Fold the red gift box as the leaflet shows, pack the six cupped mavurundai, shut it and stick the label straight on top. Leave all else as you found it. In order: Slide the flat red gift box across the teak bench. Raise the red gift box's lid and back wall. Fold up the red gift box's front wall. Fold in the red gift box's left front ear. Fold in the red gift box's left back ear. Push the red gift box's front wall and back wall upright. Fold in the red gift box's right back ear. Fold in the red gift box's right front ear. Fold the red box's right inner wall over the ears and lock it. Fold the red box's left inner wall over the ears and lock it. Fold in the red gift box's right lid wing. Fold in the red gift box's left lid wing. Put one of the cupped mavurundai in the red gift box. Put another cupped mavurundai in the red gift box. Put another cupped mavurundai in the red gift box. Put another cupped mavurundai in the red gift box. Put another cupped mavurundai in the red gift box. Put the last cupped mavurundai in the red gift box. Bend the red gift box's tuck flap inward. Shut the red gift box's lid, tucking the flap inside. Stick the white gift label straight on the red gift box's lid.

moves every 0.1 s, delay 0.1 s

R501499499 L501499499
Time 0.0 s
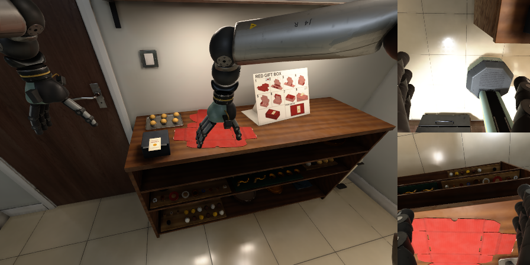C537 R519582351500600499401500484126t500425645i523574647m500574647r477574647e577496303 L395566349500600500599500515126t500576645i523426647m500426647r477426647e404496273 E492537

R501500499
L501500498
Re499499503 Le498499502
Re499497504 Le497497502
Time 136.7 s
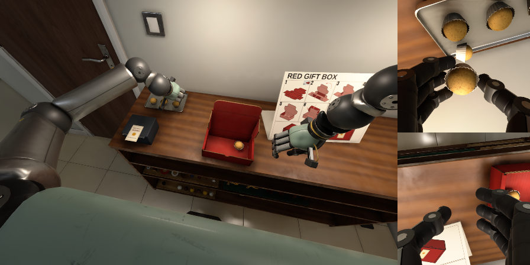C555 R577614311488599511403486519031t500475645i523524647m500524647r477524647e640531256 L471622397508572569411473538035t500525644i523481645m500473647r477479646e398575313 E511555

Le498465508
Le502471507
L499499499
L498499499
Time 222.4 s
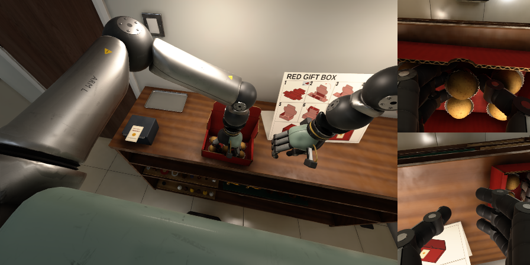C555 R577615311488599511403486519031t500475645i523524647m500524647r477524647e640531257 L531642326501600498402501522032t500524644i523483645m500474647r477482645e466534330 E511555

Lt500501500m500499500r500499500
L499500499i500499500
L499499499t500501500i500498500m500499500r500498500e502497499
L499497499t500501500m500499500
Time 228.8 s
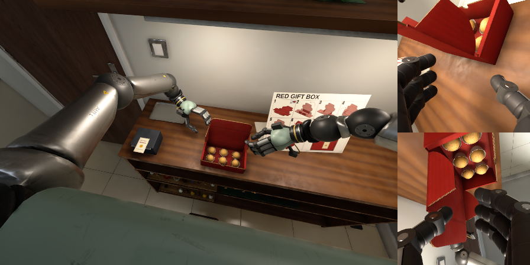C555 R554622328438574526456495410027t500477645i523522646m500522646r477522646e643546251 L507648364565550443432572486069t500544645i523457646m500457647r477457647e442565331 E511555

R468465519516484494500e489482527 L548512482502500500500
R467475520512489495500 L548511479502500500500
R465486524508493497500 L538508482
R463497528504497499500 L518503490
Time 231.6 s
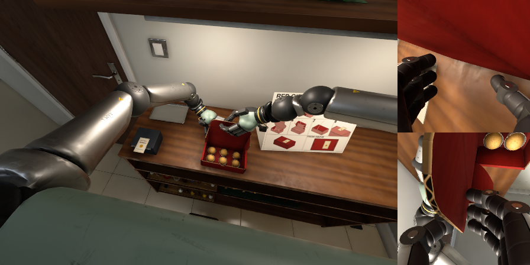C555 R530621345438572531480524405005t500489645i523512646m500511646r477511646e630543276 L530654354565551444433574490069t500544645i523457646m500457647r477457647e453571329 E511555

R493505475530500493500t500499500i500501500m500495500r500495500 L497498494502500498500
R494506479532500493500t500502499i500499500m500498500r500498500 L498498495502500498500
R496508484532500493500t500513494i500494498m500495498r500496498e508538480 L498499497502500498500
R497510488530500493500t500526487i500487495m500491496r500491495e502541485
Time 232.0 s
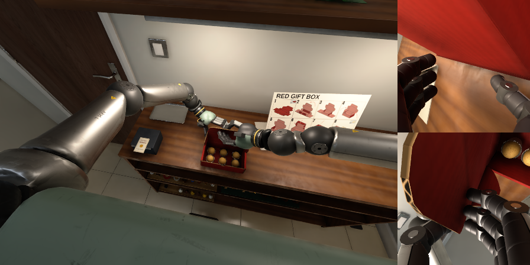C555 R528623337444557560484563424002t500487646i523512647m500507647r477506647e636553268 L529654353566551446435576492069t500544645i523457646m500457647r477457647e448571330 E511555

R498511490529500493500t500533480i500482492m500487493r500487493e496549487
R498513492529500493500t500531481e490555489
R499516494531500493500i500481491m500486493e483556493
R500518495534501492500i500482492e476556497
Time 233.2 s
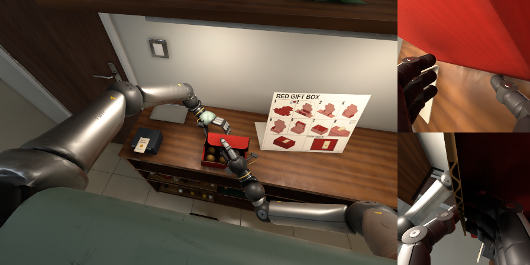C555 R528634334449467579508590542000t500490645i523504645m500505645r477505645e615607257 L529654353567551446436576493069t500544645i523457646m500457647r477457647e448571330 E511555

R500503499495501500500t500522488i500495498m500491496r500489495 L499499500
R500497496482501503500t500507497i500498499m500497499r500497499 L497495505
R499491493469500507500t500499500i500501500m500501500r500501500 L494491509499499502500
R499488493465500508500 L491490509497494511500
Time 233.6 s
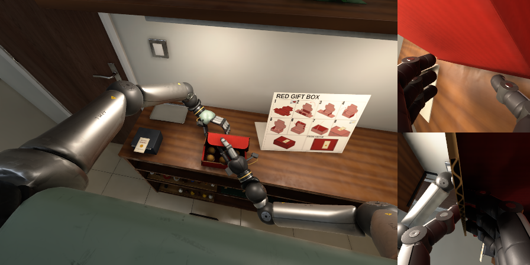C555 R527633332451485586503598519000t500488645i523505645m500505646r477506646e622601254 L528652355566551446435575492070t500545645i523457646m500457647r477457647e449570330 E511555

R499487495466500508500i500501500m500501500r500501500e528464500 L489491507494489520500
R498488497467499508500t500501499i500502500m500502500r500501500 L487491506492486526500
R499488499467499507500t500499499i500504500m500504500r500503500 L487492505491484529500
R500485503469501507500t500494499i500508501m500509500r500508500 L488492504491484530500
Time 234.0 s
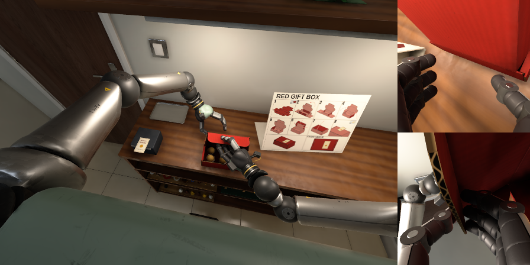C555 R527629331449519584493596474003t500487646i523506645m500507646r477508646e630590254 L523650358557565450418551473070t500545645i523457646m500457647r477457647e448564331 E511555

R500483504472503509500t500490499i500512502m500512501r500512501 L488493504491484530500
R497486499475510513500t500490499 L488493504491484530500
R494489494476518517500t500494500i500508501e497488516 L488493503491484530500
R492492494479520518500t500498500m500503500e494497516 L491492498493488524500e541491492
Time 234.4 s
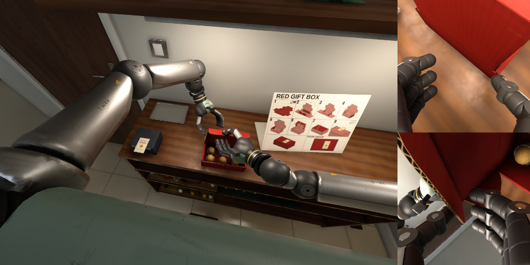C555 R526624331452544576473575440022t500478645i523517646m500518647r477518646e636575257 L517648361536580451415506447070t500545645i523457646m500457647r477457647e458557331 E511555

R493493498481519517500t500501500e493503512 L493491492495491517500e520490496
R494494500484516514500e493505509 L492493484496494512500e499489501
R496496500491509508500 L493493471498497507500e472488507
R498500499497503502500 L494491464e455490509
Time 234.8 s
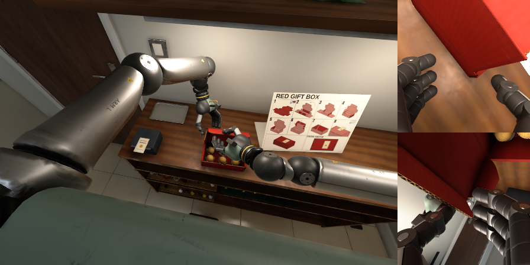C555 R524621331460553575443549434024t500477645i523520647m500520646r477520647e633576262 L514645356522583449424481438070t500545645i523457646m500457647r477457647e466552330 E511555

L496491475e470493504
hold
L501499497
hold
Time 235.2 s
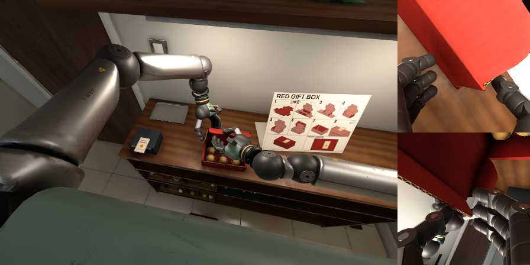C555 R525621331461554574442548434024t500478645i523520647m500520646r477520647e634576263 L514642348521583449424481437070t500545645i523457646m500457647r477457647e453548333 E511555

R499501498
R497506492500496500500 L500501494
R496513484500493500500 L502502489500500501500
R496518477500495500500t500501500 L504503486
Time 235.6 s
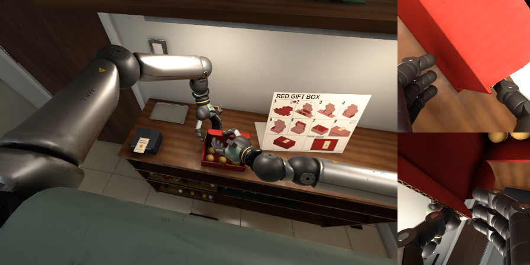C555 R524623329458554573444548432024t500478645i523520647m500520646r477520647e634576261 L514643347521583449424481437070t500545645i523457646m500457647r477457647e452549332 E511555

R495521473 L504504486501501500500
R495523476 L501506487505501498500t500499500
R496525480t500502500 L498505488509500496500
R497525486 L497504490511501495500
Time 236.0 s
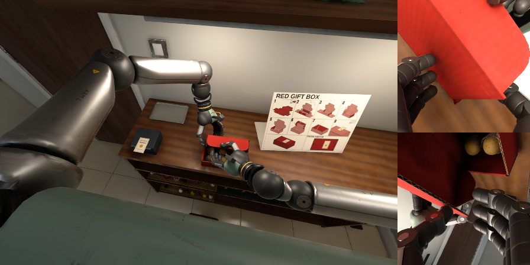C555 R522632319456554571446548430025t500477645i523520647m500520646r477520647e633584254 L516645342522585453424485437070t500545645i523457646m500457647r477457647e448550333 E511555

R498523492 L498504492510501496500
R499521497 L499504493508502497500
R500520501t500503499 L499504494507503498500
R500517502 L500505494507503498500
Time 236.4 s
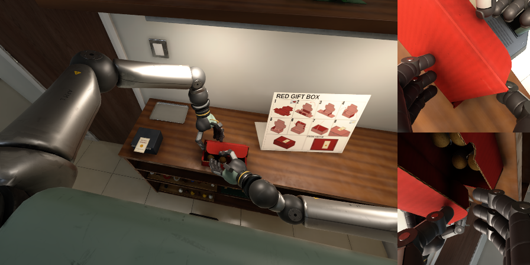C555 R522642317456554572446548431024t500478645i523520647m500520646r477520647e631591250 L516647339525590465422498438070t500545645i523457646m500457647r477457647e437552333 E511555

R500514502 L500505494507502498500
R499509502t500499500
Rt500498501 L499500498
Rt500497501
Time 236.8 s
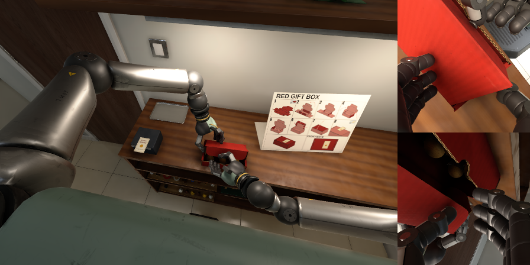C555 R522646318456554572446548431020t500482644i523520647m500520646r477520647e630593250 L516649338527592471420504440070t500545645i523456646m500457647r477457647e433552332 E511555

Rt500496502
Li500502501
R500503499t500495502 L499502497502501499500
R499509497t500495502e498502502 L498505493504503496500
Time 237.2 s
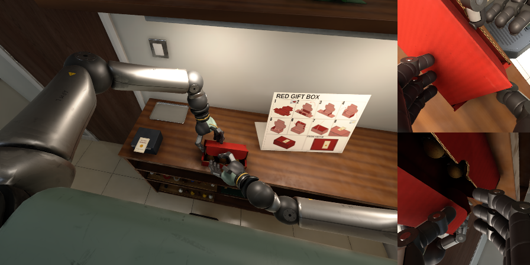C555 R522647317456554572446548431021t500481644i523520647m500520646r477520647e630593250 L516648338527592471420504440070t500545645i523456647m500457647r477457647e433552332 E511555

R499512496t500495502 L499506491504505497500
R499512496t500495502 L500505492502505502500i500504500
R499511496t500495501 L502504494501506505500
R499510497t500495501 L502503494500506506500i500506500
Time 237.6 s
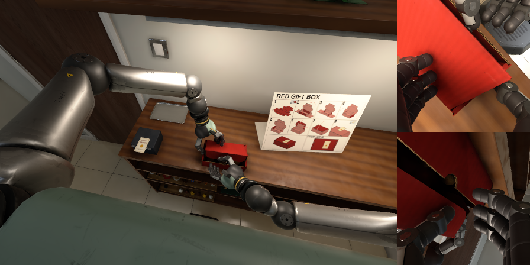C555 R522652315456554572446548431023t500479645i523520647m500520646r477520647e629595249 L516650336527593474417508445069t500545645i523454647m500457647r477457647e432553332 E511555

R499509498 L501503494500505507500i500506500
R499508499t500495501 L501502495500505507500i500506500
R500503495 L501503496500506508500i500507500
R501496489 L502505495500508510500
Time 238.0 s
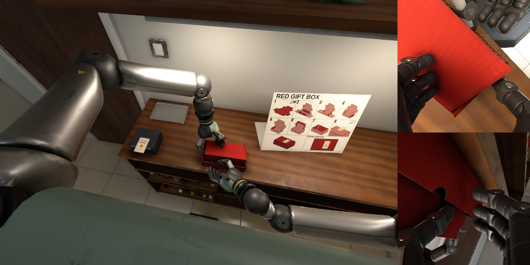C555 R522656314456554572446548431023t500479645i523520647m500520646r477520647e628597248 L516651335517595473413501450070t500545645i523455647m500457647r477457647e439551333 E511555

R507490482 L503506495500508512500
R517488475t500498500 L503507495500509513500i500502500
R518489478t500502499 L503508495500509513500i500498500
R509494489t500503499 L502509495500509513500i500496500r500498502
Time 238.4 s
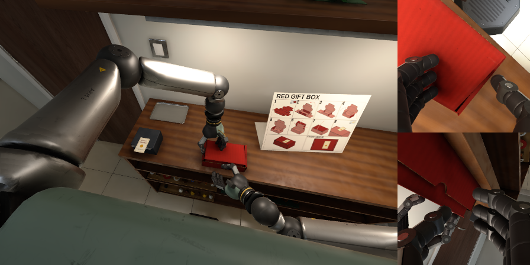C555 R527652306456554572446548431027t500475646i523520647m500520646r477520647e631595242 L517652335499597474409488460070t500545645i523461647m500457647r477459645e454548333 E511555

L500508497499507511500r500495503
L498509497498504506500r500493503
L497504496r500491504e514496497
L496494496r500488504e509486498
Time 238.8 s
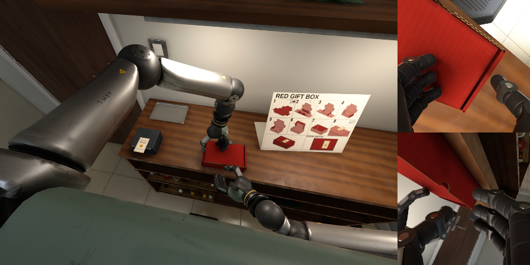C555 R527652305456554572446548431025t500477645i523520647m500520646r477520647e632593240 L518652335487596477408479467070t500544645i523457647m500457647r477464645e466547331 E511555

L497483496r500488503e506482498
L498472497r500492501e502479498
L499473498r500501499e501480498
L498487499r500504499
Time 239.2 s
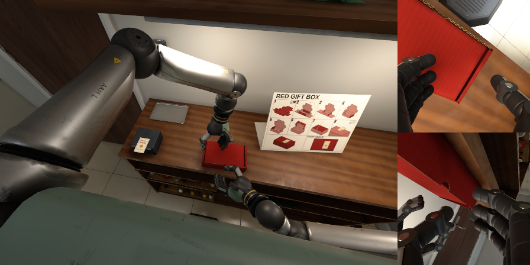C555 R528652305456554572446548431024t500478645i523520647m500520646r477520647e632593239 L518644334485596475408478468070t500544645i523457647m500457647r477452648e467539330 E511555

hold
Lr500503499
L499500499
hold
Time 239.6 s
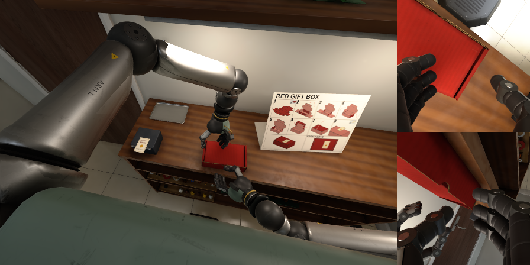C555 R528652305456554572446548431024t500478645i523520647m500520646r477520647e633593239 L517642334485596474408477468070t500544645i523457647m500457647r477457647e467537330 E511555

hold
R498499498 L499499498
R498499498
hold
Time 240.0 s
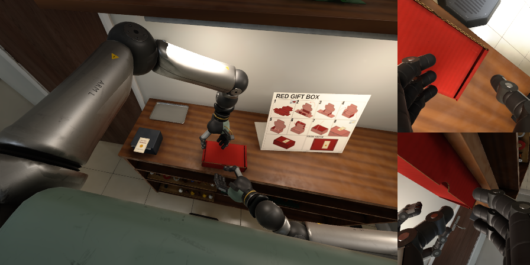C555 R527651304456554572446548431024t500478645i523520647m500520646r477520647e632594240 L518642334485596474408477468070t500544645i523457647m500457647r477457647e467537330 E511555

hold
R507497504498498498500t500497500i500504500m500504500r500504500 L483502500508496494500t500497500i500503500m500503500r500503500
R515494509496496495500t500493500i500507500m500508500r500508500 L468503500516492487500t500493500i500507500m500507500r500507500
R517492512495495494500t500490500i500510500m500511500r500510500 L461502499520490483500t500490500i500510500m500510500r500510500
R520490514495494494500t500488500i500511500m500512500r500512500e517460509 L456504499523488480500t500488500i500512500m500512500r500512500e411502496
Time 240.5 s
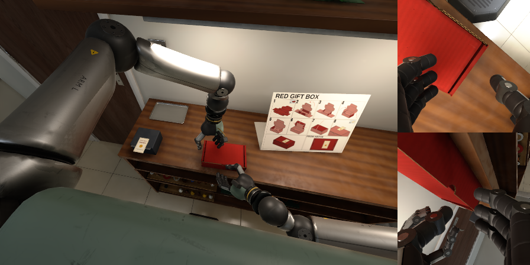C555 R530651306456557569450548428029t500476645i523523647m500523646r477523647e635588240 L511643334495599485409489460065t500542645i523459647m500459647r477460647e450536332 E511555

R526490516494494493500t500488500i500512500m500512500r500512500e516458509 L454505498526486478500t500488500i500512500m500512500r500512500e405510484
R527490516493494492500t500487500i500512500m500512500r500512500e511464507 L455505496525487478500t500488500i500512500m500512500r500512500e411516474
R524491514493494493500t500489500i500511500m500510500r500510500 L460505496523489480500t500493500i500504500m500504500r500504500e418523468
R522493512494495494500 L465505496521490482500t500488497i500506499m500506499r500506499
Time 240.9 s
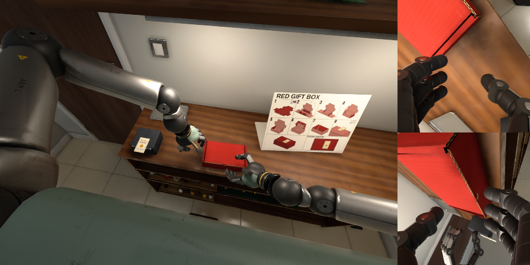C555 R542646314457568559463546419059t500461645i523538647m500538647r477538647e643569243 L492645335527592527424538448036t500528645i523474647m500474647r477475647e404542322 E511555

R517494510495496495500 L470504495517491486500t500498500i500502500m500502500r500502500
R513494508496497496500 L475503494513493490500t500496500i500505500m500505500r500505500e445536450
R511496507497497496500 L480503494510495491500t500491498i500505499m500505499r500505499e457534450
R512496507497497496500 L479504494510495491500t500499500i500501500m500501500r500501500e465530452
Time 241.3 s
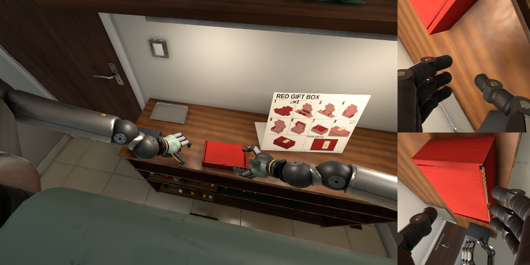C555 R549644317458574552470543415069t500456645i523543647m500542647r477542647e644565245 L481646333537579549438561450028t500523645i523477647m500477647r477478647e384553307 E511555

R511495507497497497500 L478503495511495491500t500496499i500503499m500503499r500503499e476525460
R512496508496497496500 L475503492513495491500t500503501i500500501m500500501r500500501e483525464
R512496510495497496500 L472503489514494490500e490523472
R512496511495497496500 L469504487514493490500e495520481
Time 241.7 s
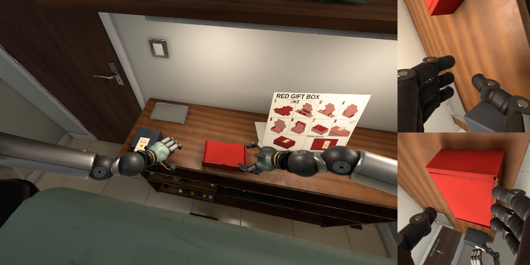C555 R554643321460579546476540411069t500456645i523543647m500543647r477542647e644561248 L471648331542565563451575455021t500519644i523481646m500480646r477481646e371565288 E511555

R513496512495497495500 L467504485515493489500e499520486
R514498518492497494500 L458506480520491485500e503529487
R512499522490498493500 L454506476522490483500m500500499e508538486
R507500520492499494500 L464504479518493487500e504533478
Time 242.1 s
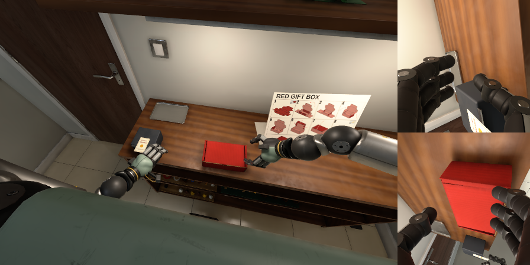C555 R560642327464586537483533407069t500456645i523543647m500543647r477542647e642558255 L455649325542542581470590469024t500522645i523480647m500480647r477480647e370573280 E511555

R502501514494500496500 L477502487512495491500e499523470
R501502510495500497500 L483502491509496493500e497516467
R502502510495500498500 L484502491508496493500e497514465
R501502510495500498500 L483502491508496494500e498513465
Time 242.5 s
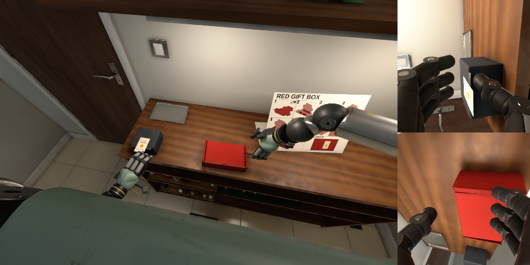C555 R562643334470591527486524404069t500456645i523543647m500543647r477542647e637556266 L442650319538518591487598486024t500522645i523480647m500480646r477480647e370583268 E511555

R501505516493501496500 L475503498508496494500e499509468
R499508526489501494500 L464503510508496494500e499505475
R497507525490501495500 L467502513506497495500e499503483
R498503512495501497500 L483501508503498497500
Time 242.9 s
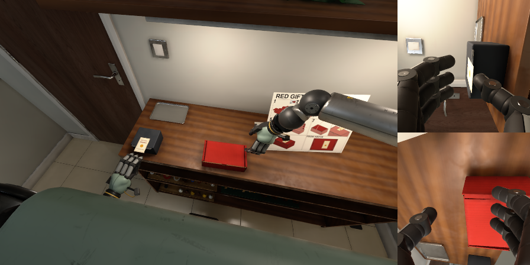C555 R562645343475596516486513402069t500456645i523543647m500543647r477542647e629556279 L430651319534504594496600497024t500522645i523480647m500480646r477480647e368587255 E511555

hold
R502498497
hold
hold
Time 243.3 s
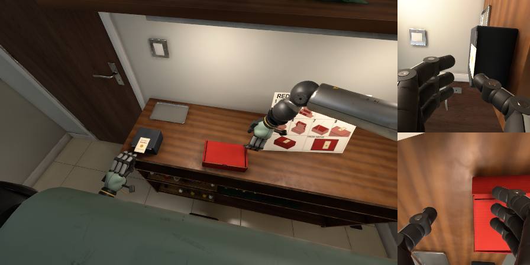C555 R562646345478597512486509401069t500456645i523543647m500543647r477542647e625555283 L426650321533500595499600500024t500522645i523480647m500480646r477480647e369587252 E511555

hold
R501500501 L501500501
hold
hold
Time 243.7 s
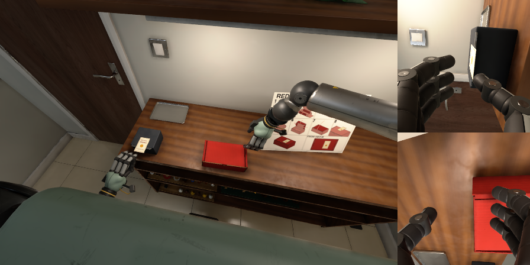C555 R562646345478597512486509401069t500456645i523543647m500543647r477542647e625555283 L426651321533501595499600500024t500522645i523480647m500480646r477480647e369587252 E511555

hold
L505505502t500498500i500502499m500503500r500502499
L509511507t500495499i500504499m500502500r500504499e506511493
L509510512t500499500i500502499m500500501r500502499e506511491
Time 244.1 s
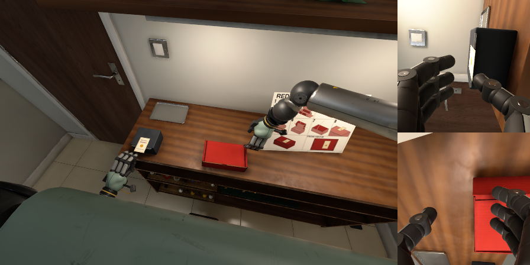C555 R562646345478597512486509401069t500456645i523543647m500543647r477542647e625555283 L427652322533501595499600500023t500521645i523480647m500480646r477481647e369588253 E511555

L508507515t500498500i500501500m500501500e505509494
L506503518t500490497i500505499m500505499r500505499e503506497
L504500519t500500501i500500501m500501500r500500501e502503498
L502499511t500501501
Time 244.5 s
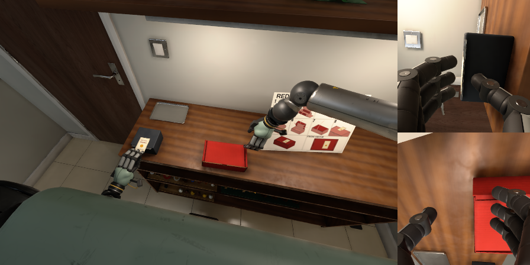C555 R562646345478597512486509401069t500456645i523543647m500543647r477542647e625555283 L430655329532500595499600500018t500518644i523483646m500482646r477483646e372593249 E511555

L501499503i500498501
hold
Lr500499500
Lt500501500
hold
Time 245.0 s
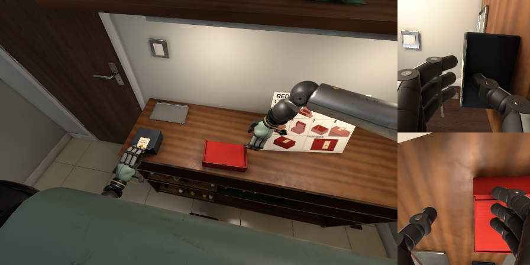C555 R562646345478597512486509401069t500456645i523543647m500543647r477542647e625555283 L431656332532501595499600500019t500519645i523483647m500482647r477483647e372593249 E511555

hold
L501499498
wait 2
L500499499
hold
Lt500479493m500516494
Lt500477492m500517493
Lm500516493
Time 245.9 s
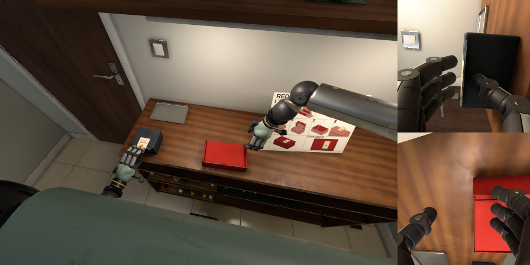C555 R562646345478597512486509401069t500456645i523543647m500543647r477542647e625555283 L431655332532501595499600500014t500516644i523483647m500485646r477483647e372593249 E511555

Lt500486494m500515492
Lt500480490
Lt500480489
hold
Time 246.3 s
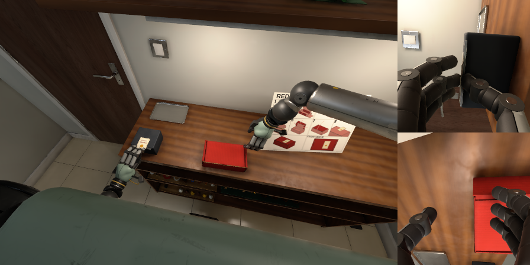C555 R562646345478597512486509401069t500456645i523543647m500543647r477542647e625555283 L431655332532501595499600500000t500503642i523483647m500490643r477483647e372593249 E511555

Lt500483490m500518491
hold
hold
hold
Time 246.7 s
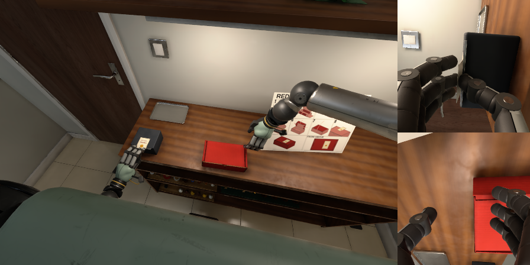C555 R562646345478597512486509401069t500456645i523543647m500543647r477542647e625555283 L431655332532501595499600500000t500501641i523483647m500489644r477483647e372593249 E511555

L500489495
L499481490e491486497
L497479485e490483492
L497480485e492485491
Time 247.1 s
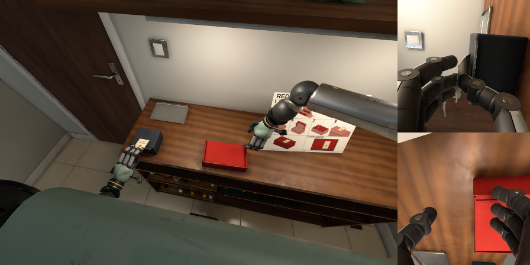C555 R562646345478597512486509401069t500456645i523543647m500543647r477542647e625555283 L430649328532501595499600499000t500501641i523483647m500489644r477483647e369588248 E511555

L497481485e493485491
L501482487499500500500e493486492
L521485500492499502500e494488499
L542488513485499503500
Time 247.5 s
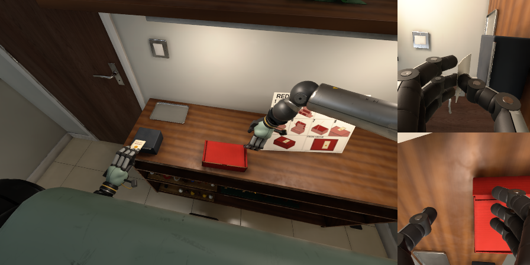C555 R562646346478597512486509401069t500456645i523543647m500543647r477542647e625555283 L433642325532506595498600494000t500501641i523483647m500489644r477483647e366581245 E511555

L552488519481499503500
L554488519480499503500
L553489518480500504500
L553489518480500504500
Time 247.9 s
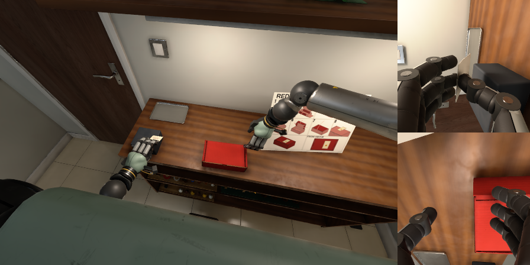C555 R562646345478597512486509401069t500456645i523543647m500543647r477542647e625555283 L453639332529531590495595469000t500501641i523483647m500489644r477483647e367584248 E511555

L551489517481499503500
L552490515482499503500e540550525
L551493508486500503500e552554522
L549497501491500502500e568558512
